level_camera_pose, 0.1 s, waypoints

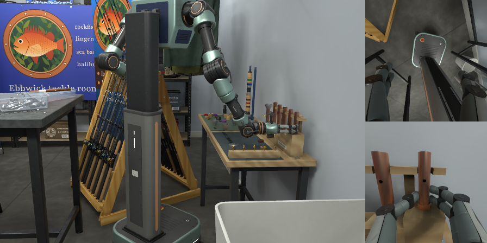R 546 360 1474, 100 -3 1, 1 -8 -100, 15, tips 0 -20 144, 12 13 145, -12 11 146. L -191 381 1949, 9 97 -20, 85 -18 -50, 126, tips 0 75 145, 12 -74 147, -12 -74 147. Base. Camera 496, 0 22 97, 100 -1 0
R637590619600497501501492400015t500500500i500500500m500500500 L452595737509597480585482450126t500500500i500500500m500500500 B500500500

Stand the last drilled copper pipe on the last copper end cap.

R636589619600497501501492400001t500526487i500481491m500475487 L452595737510597480584481449126
